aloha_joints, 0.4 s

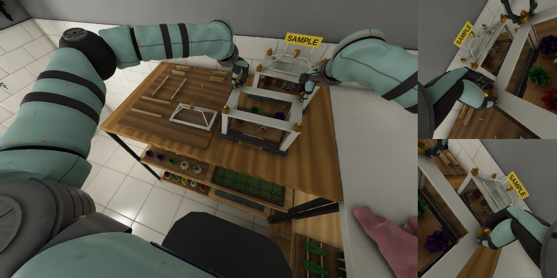R joints 86 49 -62 91 84 -87 78, 624 -115 149, -1 0 -100, 99 15 -1, 17, tips 11 25 104, 18 55 106, 3 54 105. L joints 99 53 -83 85 97 -60 46, 633 104 149, 0 2 -100, -87 49 1, 17, tips 13 -25 104, 20 -54 104, 6 -56 106. Torso joints 205. Base. Head 20 47. Camera 157 27 493, 50 23 -83, 34 -94 -6
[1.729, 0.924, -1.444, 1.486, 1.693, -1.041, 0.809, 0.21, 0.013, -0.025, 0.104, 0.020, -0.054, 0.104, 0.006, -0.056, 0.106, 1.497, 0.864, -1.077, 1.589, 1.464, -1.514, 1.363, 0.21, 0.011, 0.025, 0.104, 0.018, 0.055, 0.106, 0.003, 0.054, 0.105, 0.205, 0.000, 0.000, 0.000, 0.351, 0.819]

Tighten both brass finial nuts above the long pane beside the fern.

[1.577, 0.747, -1.116, 1.007, 2.383, -1.444, -0.467, 0.02, 0.012, -0.035, 0.101, 0.019, -0.050, 0.104, 0.006, -0.050, 0.103, 1.706, 0.665, -1.311, 1.392, 1.725, -2.100, 2.496, 0.03, 0.015, 0.034, 0.102, 0.017, 0.047, 0.103, 0.004, 0.053, 0.104, 0.205, 0.000, 0.000, 0.000, 0.348, 0.820]
